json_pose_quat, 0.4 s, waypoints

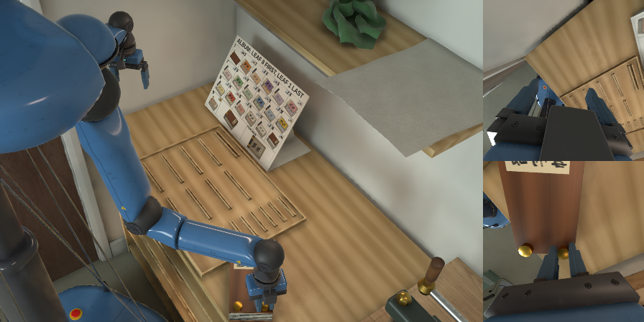R 132 -594 872, 0 0 -100, 64 -77 0, 23. L 596 126 1026, 0 0 -100, 26 -96 0, 94. Base. Camera -533 -853 2136, 63 31 -72, 45 -89 1
{"right": {"position": [0.132, -0.594, 0.872], "rotation": [0.001, -0.941, -0.338, -0.001], "gripper": 0.023}, "left": {"position": [0.596, 0.126, 1.026], "rotation": [0.001, 0.991, 0.133, 0.001], "gripper": 0.094}, "base": [0.000, 0.000, 0.000]}

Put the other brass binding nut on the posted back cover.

{"right": {"position": [0.134, -0.597, 0.870], "rotation": [0.000, -1.000, -0.002, -0.002], "gripper": 0.000}, "left": {"position": [0.596, 0.125, 1.026]}}
